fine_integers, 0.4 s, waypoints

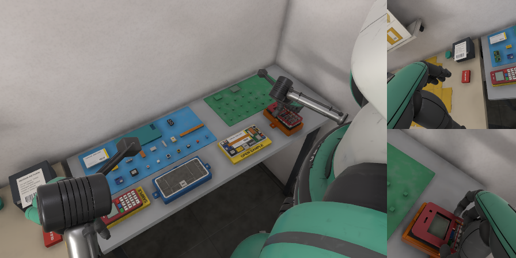R 269 -472 45, 12 -5 -99, -40 -92 0, 35, tips 15 13 113, 15 80 112, 7 45 63, -10 43 56, -22 42 52. L 415 274 340, 0 0 -100, -100 0 0, 96, tips 15 12 123, 21 -106 124, 4 -106 125, -12 -107 122, -28 -104 102. Base. Camera 116 328 812, 39 -53 -75, -83 -56 -3
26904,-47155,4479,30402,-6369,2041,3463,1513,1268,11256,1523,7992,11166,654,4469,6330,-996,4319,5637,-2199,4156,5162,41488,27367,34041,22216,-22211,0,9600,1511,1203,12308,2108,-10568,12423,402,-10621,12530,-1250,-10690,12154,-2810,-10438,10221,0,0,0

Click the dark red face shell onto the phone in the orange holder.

27017,-47228,2955,30480,-6351,2051,1963,1562,1997,11174,1610,7259,10983,653,4492,6355,-1006,4317,5633,-2153,4143,5212,41490,27366,34039,22217,-22211,1,9600,1511,1203,12308,2108,-10568,12423,402,-10621,12530,-1250,-10690,12154,-2810,-10438,10221,-2,-3,3
